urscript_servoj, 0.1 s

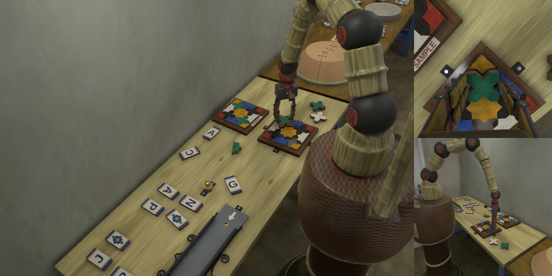R joints 59 34 34 91 0 22 6, 305 -463 905, -1 1 -100, -91 -42 0, 58. Torso joints 391. Base. Camera 208 858 1963, 26 -70 -67, -96 -28 -8
servoj([1.0337, 0.5908, 0.5882, 1.5906, -0.0078, 0.3774, 0.1085])
rq_move(143)
set_torso([0.391])
set_base([0.000, 0.000, 0.0000])

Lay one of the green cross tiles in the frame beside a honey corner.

servoj([1.0317, 0.5930, 0.5884, 1.5889, -0.0084, 0.3765, 0.1121])
rq_move(154)
set_base([0.000, 0.000, 0.0001])
